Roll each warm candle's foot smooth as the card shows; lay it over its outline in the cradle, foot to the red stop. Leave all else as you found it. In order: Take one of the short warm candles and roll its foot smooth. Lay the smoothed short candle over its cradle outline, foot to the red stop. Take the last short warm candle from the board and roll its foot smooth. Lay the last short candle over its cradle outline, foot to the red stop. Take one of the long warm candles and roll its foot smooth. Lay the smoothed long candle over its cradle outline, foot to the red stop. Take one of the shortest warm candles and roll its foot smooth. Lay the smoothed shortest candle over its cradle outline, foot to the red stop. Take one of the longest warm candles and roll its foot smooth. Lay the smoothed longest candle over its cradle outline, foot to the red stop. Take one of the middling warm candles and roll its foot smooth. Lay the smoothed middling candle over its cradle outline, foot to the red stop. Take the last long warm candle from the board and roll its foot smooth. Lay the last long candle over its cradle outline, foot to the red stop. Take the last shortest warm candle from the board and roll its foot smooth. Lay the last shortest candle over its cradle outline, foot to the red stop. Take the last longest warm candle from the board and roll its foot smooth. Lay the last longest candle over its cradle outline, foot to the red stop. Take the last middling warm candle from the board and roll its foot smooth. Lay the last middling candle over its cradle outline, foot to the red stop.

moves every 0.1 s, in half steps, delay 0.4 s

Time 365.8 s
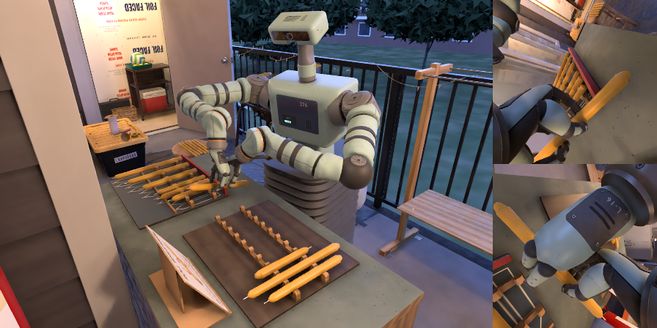C526 R468624477451587501559534427015t513526604i519553605m504553605e441574559 L479627489474594478572504431019t512477604i517445605m503445605e567597445

R513516506498500501500 L529528537505492475500
R509514503 L522520529502496480500
R507508502 L512512519503498489500
R505502503 L508504510503498495500
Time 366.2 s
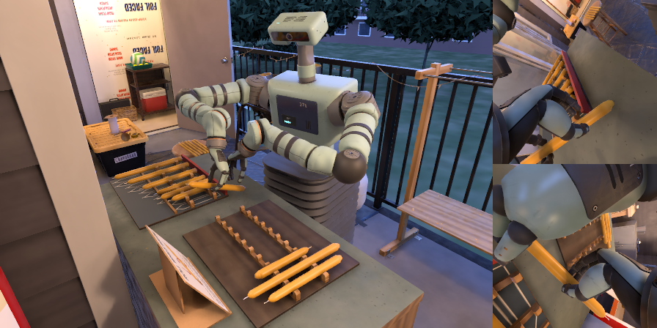C526 R468625478450586491559526424015t513526604i519553605m504553605e439577562 L486630498493598481575492434027t512481604i517441605m503441605e562594446

hold
L503498501
hold
Lt500498500i500502500m501502500
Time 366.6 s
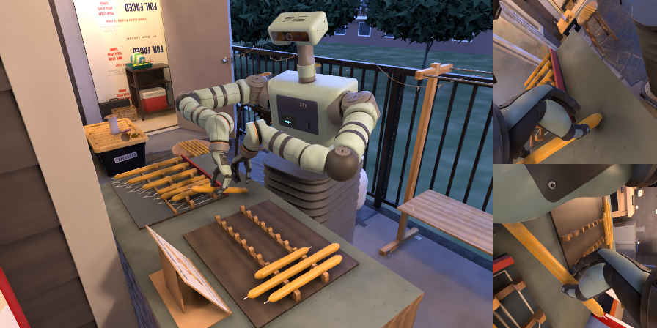C526 R469628479450586490560526424015t513526604i519553605m504553605e439579562 L491635503506598483576485437028t513481604i517440605m503440605e559593447

L500504500t500492500i500508500m501508500
L501512497499502498500t500497500i500503500m500501500
L501514497t501492499i500504499m500502500
L502510499t500498500i500503500m500503500
Lt500497500i500504500
